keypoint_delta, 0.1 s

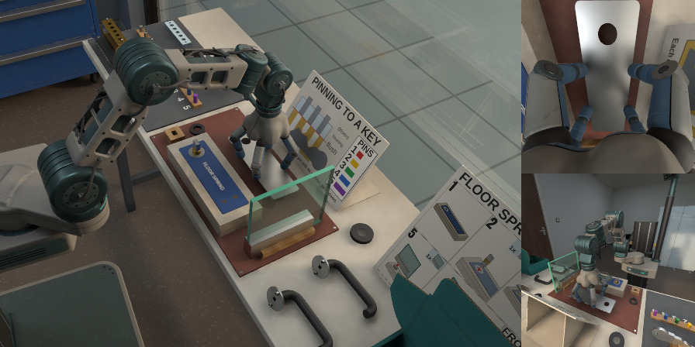R 71 949 915, 0 100 0, 96 0 -27, 92, tips 0 -56 157, 54 0 157, 0 55 157, -55 0 157. Base. Camera 984, 5 74 67, 100 -7 0

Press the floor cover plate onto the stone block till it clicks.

R499476500515500495487499503t500512498i481500497m500480497r519500497 B500500500
